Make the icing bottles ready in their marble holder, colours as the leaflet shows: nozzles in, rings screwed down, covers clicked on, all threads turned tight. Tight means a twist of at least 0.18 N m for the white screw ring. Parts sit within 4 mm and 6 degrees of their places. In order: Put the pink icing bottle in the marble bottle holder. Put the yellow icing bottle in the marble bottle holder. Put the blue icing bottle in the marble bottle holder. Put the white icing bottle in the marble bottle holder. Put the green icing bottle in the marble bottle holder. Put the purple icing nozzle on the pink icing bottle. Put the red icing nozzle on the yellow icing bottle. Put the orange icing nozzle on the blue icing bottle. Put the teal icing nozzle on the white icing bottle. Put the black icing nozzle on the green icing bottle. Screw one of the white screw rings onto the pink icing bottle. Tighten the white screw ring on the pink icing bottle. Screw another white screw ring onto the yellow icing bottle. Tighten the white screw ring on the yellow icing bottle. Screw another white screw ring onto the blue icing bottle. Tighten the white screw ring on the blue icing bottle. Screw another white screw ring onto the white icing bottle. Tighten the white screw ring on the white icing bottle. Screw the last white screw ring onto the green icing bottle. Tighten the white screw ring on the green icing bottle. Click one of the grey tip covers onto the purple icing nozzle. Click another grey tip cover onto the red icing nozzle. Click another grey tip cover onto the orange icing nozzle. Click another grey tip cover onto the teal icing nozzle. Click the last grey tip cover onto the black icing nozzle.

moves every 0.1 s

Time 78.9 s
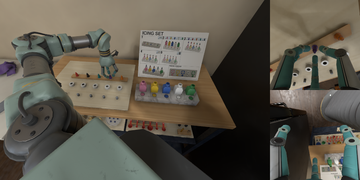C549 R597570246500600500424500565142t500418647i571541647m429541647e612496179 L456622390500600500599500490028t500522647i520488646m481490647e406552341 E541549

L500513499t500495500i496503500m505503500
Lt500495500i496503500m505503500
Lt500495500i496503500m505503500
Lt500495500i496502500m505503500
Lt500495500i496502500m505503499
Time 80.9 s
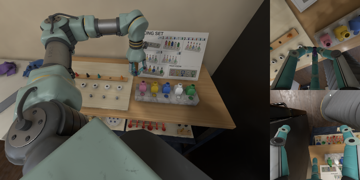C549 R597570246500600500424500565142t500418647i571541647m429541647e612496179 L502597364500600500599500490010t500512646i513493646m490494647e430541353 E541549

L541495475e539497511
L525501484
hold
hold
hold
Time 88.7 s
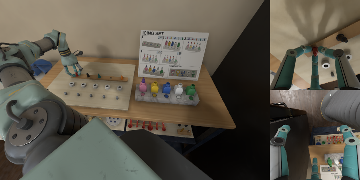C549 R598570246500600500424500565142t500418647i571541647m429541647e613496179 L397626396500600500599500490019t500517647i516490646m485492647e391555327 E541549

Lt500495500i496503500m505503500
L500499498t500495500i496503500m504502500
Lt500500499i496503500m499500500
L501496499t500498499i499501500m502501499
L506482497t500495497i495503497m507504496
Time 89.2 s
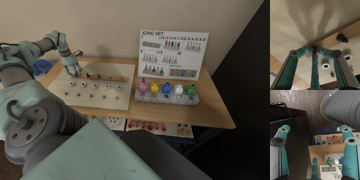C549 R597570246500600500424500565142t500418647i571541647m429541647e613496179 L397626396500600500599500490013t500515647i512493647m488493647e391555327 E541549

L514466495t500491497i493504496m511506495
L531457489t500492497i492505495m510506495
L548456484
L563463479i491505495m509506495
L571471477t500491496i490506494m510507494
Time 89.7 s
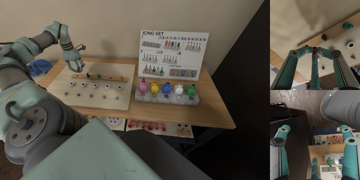C549 R598570246500600500424500565142t500418647i571541647m429541647e613496179 L408613393500600500599500489010t500513647i512493646m490494647e389555325 E541549

L575477476t500491495i489506493m512508493
L577481476
L577482476i489506494
L578482476
L577482475t500494497i492504496m508505495
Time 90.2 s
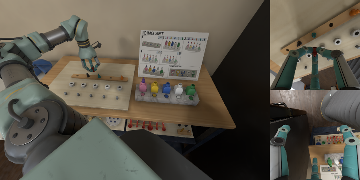C549 R597570246500600500424500565142t500418647i571541647m429541647e613496179 L436606385500600500599501490010t500512646i512493646m490494646e393553329 E541549

L578482475
Re500499501 L577482475e534484530
L578483475m508505496
L577482476
L577482475
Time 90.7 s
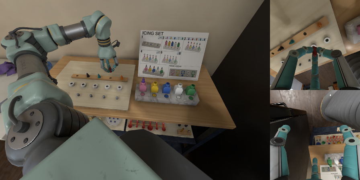C549 R597570246500600500424500565142t500418647i571541647m429541647e612496179 L465600376500600500599500489010t500513646i512493646m489494646e405547340 E541549

L577483475
L578483475
L578483475
L578483475
L577483475
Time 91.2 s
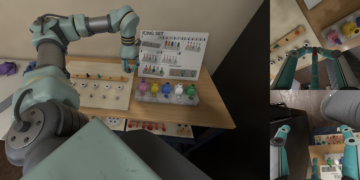C549 R597570246500600500424500565142t500418647i571541647m429541647e612496179 L494594368499600500599501490010t500513646i512493646m489494647e426541351 E541549

L577485475
L576491476
L573499476
L558511481
L540519486
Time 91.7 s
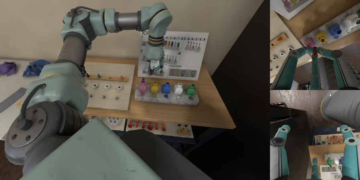C549 R597570246500600500424500565142t500418647i571541647m429541647e612496179 L521592359499600500599501490010t500513646i512493646m489494647e451538357 E541549

L522518492
hold
hold
hold
hold
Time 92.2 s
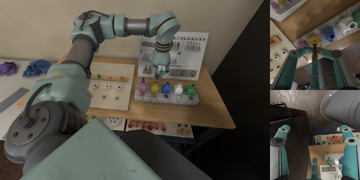C549 R597570246500600500424500565142t500418647i571541647m429541647e612496179 L527597357500600500599500490010t500513646i512493646m489494647e457540358 E541549

Lm508506495
L499499499
hold
L499501499
L498503499
L499508499
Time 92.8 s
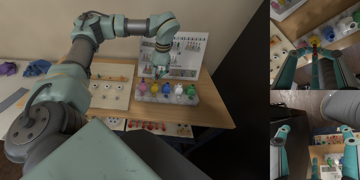C549 R597570246500600500424500565142t500418647i571541647m429541647e612496179 L527597357500600500599500489010t500513646i512493646m489494646e456541358 E541549

L499514499
L499518499
L499518499
L499515499
L499511499
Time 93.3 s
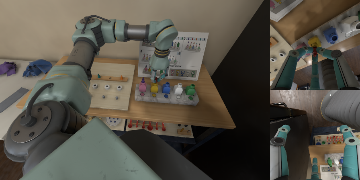C549 R597570246500600500424500565142t500418647i571541647m429541647e612496179 L527603357500600500599500490010t500513646i512493646m489494646e456544358 E541549

L499507499
L499504499
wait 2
Lt500493497i491506495m509506495
Lt500492497i490506495m510507495
Lt500491496i489507494m511508494
Lt500495498i494503497m506504497
L499499499t500500499i499500500m500500499
Lt500502500i501499500m499499500
L499498499t500503500i502499500m497499500
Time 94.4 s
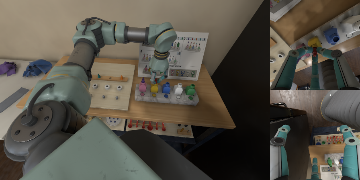C549 R597570246500600500424500565142t500418647i571541647m429541647e612496179 L527605357500600500599500489012t500514646i513492646m488494646e456545359 E541549

L499489500t500504500i503498500m497498500
L498472500t500508500i508496500m492495500
L488461506t500511500i510494500m489493500
L471460516i508496500
L453473526t500506500
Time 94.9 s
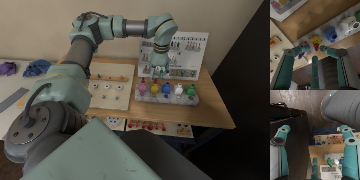C549 R597570246500600500424500565142t500418647i571541647m429541647e611496179 L524597359500600500599500489034t500525646i522487646m479488646e453540358 E541549

L440493534
L435510537
L433523538
L434529538
L434532538
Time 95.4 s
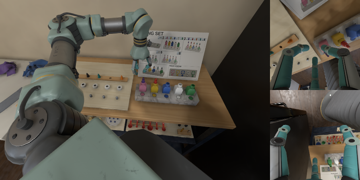C549 R597570246500600500424500565142t500418647i571541647m429541647e612496179 L502599372500600500599500490039t500528646i524487646m476486646e434542354 E541549

L435534537
L436535536
L443536531
L455535524
L470529515
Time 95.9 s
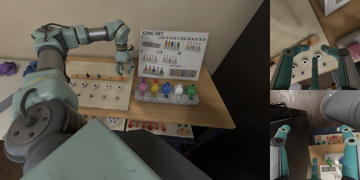C549 R597570246500600500424500565142t500418647i571541647m429541647e612496179 L480613386500600500599500489039t500528646i524487646m476486646e420549349 E541549

L484519508
hold
L498502500
hold
hold
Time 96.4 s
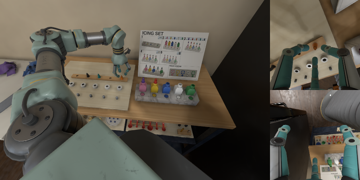C549 R597570246500600500424500565142t500418647i571541647m429541647e612496179 L476618388500600500599500489039t500528646i524487646m476486646e418551348 E541549

L500505498t500496500i497501500m503502500
L500511498t500495500i496502500m504502500
L500518498m504502500
L500520499t500495500i496502500m504502500
L500518499t500495500i496502500m504502500
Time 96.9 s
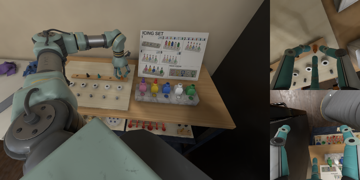C549 R597570246500600500424500565142t500418647i571541647m429541647e612496179 L476623388500600500599500489028t500522646i519489646m481488646e418552348 E541549

L500513499t500495500m504502500
Lt500495500i496502500m504503500
L500503498t500495500i496502500m504503500
Lt500495500i496502500m504503500
Lt500495500i496502500m504502500
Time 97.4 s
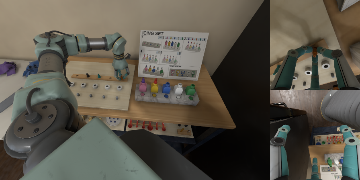C549 R597570246500600500424500565142t500418647i571541647m429541647e612496179 L476626388500600500599500489015t500514647i514492646m486492647e418553349 E541549

Lt500495500i496502500m504502500
L501495499t500500499i496503500m504502500
L504481497t500498499i498502499m503502499
L511465493t500494497i494504496m507504496
L527453486t500490495i489506493m511506493e514480506
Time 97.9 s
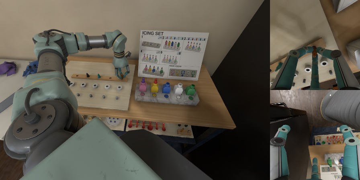C549 R597570246500600500424500565142t500418647i571541647m429541647e612496179 L477621387500600500599500490011t500512646i513493646m488493647e419552349 E541549

L543450479t500490495m511506493e525479511
L557454472
L565460468t500492496m510507494
L569465466
L571468465
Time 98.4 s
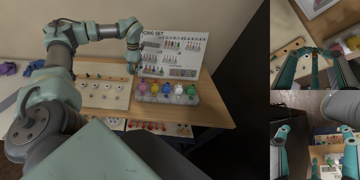C549 R597570246500600500424500565142t500418647i571541647m429541647e612496179 L499605377500600500599500489010t500511646i512493646m489493646e430545353 E541549

L571469465
L571470465
L572471465
L572473465
L572478465
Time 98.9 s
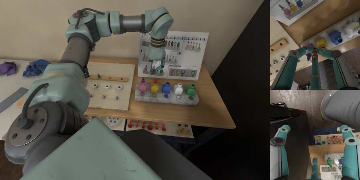C549 R597570246500600500424500565142t500418647i571541647m429541647e612496179 L525595365500600500599500489010t500511646i512493646m489493646e453539358 E541549

L569486465
L556500471
L541512479
L523515488
L510510494
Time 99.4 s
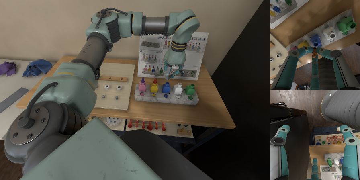C549 R597570246500600500424500565142t500418647i571541647m429541647e611496179 L543596356499600500599501489010t500511646i512493646m489493646e472538357 E541549

hold
hold
hold
hold
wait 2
L498499500i489505494
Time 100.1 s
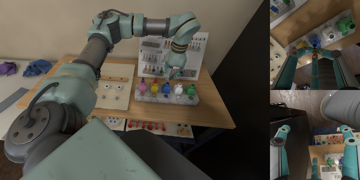C549 R597570246500600500424500565142t500418647i571541647m429541647e611496179 L544597356500600500599500490010t500511646i512493646m489493646e473539357 E541549

L497499500
hold
L498499500
hold
hold
L500502499
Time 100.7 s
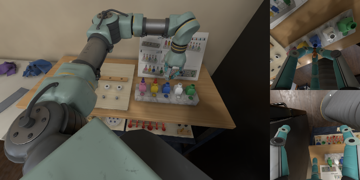C549 R597570246500600500424500565142t500418647i571541647m429541647e611496179 L543597356500600500599500489010t500511646i512493646m489494646e473539357 E541549

L502505499
L502511499
L501516499
L500517499
L499516499
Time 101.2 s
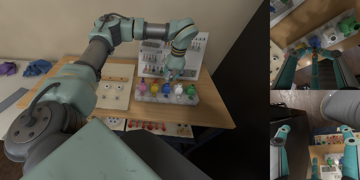C549 R597570246500600500424500565142t500418647i571541647m429541647e611496179 L544602356500600500599500489010t500511646i512493646m489494646e473542357 E541549

L499512499
L498510499
hold
hold
hold
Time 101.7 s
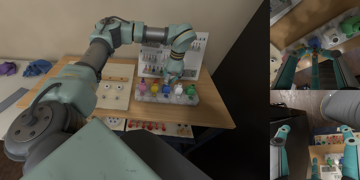C549 R597570246500600500424500565142t500418647i571541647m429541647e612496179 L544605356500600500599500490009t500511646i512493646m488494646e473544358 E541549

hold
Lt500496498i494503497m505504497
L499498500t500501500i499500500m501500500
Lt500502500i501499500m499499500
L499495500t500502500i502498500m498498500
L498481500t500503500i503498500m497498500
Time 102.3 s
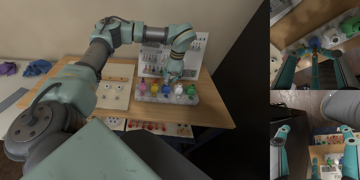C549 R597570246500600500424500565142t500418647i571541647m429541647e611496179 L544605356500600500599500490014t500514646i514492646m487492646e473544357 E541549

L495466500t500508500i507496500m493496500
L481456505t500512500i510495500m490494500
L464456510t500511500
L446469517
L435484521
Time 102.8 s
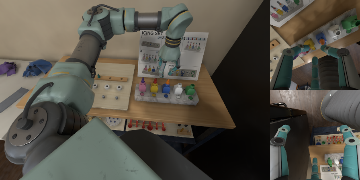C549 R597570246500600500424500565142t500418647i571541647m429541647e611496179 L534591359500600500599500490038t500527646i523487646m477487646e465536357 E541549

L428499522
L427508523
L427513523
L427516523
L427516523
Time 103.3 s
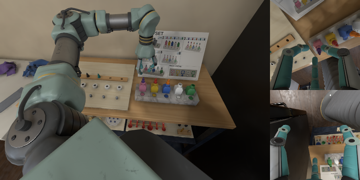C549 R597570246500600500424500565142t500418647i571541647m429541647e612496179 L508595368500600500599500489039t500527646i524486646m476486646e441538356 E541549

L426516523
L426516523
L427516522
L427517522
L427517523
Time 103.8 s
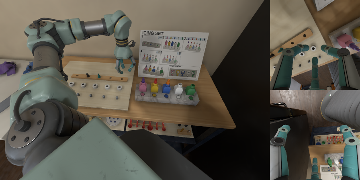C549 R597570246500600500424500565142t500418647i571541647m429541647e612496179 L481601377500600500599500489039t500527646i524486646m476486646e419544348 E541549

L427517523
L427516523
L427516522
L427517522
L429520522
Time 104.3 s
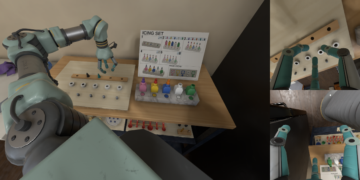C549 R597570246500600500424500565142t500418647i571541647m429541647e612496179 L454608387500600500599500489039t500527646i524486646m476486646e403549339 E541549

L434522520
L446524516
L460524511
L476517506
hold
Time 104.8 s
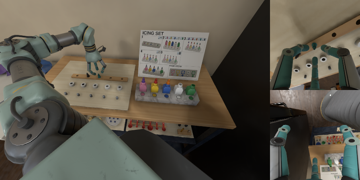C549 R597570246500600500424500565142t500418647i571541647m429541647e612496179 L437617392500600500599500489039t500527646i524486646m476486646e398552334 E541549

hold
L499500499
hold
hold
L500505498t500496500i497501500m503502500
L501511497i496502500m504502500
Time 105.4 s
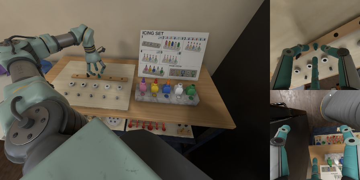C549 R597570246500600500424500565142t500418647i571541647m429541647e612496179 L436618392500600500599500490036t500526646i523487646m477487646e397553334 E541549

L501518497t500496500m504502500
L501521497t500496500i497502500m504502500
L500518498t500496500i497502500m504503500
L500513498t500496500i497502500m504503500
Lt500496500i496502500m504503500
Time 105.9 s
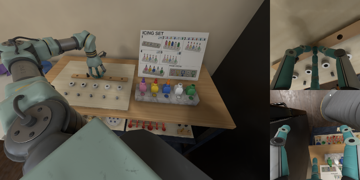C549 R597570246500600500424500565142t500418647i571541647m429541647e612496179 L436625392500600500599500489024t500520646i518490646m483490647e398553334 E541549

Lt500496500i496502500m504502500
Lt500496500i496502500m504502500
L500499499t500496500i496502500m504502500
Lt500496500i496502500m504502500
L501496499t500496500i496502500m504502500
